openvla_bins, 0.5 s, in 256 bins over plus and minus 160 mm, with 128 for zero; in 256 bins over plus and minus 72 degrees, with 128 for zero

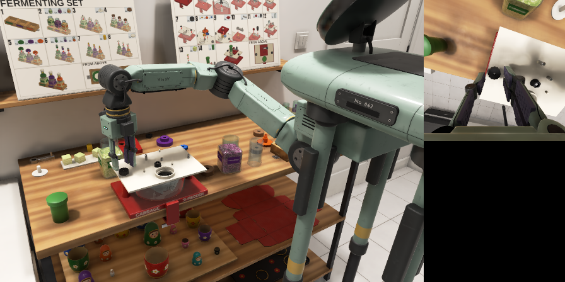R -260 60 982, -3 90 44, 67 -31 68, 37. Base. Camera 632, 3 -90 -44

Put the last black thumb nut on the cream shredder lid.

131 91 186 137 117 137 79 128 128 128
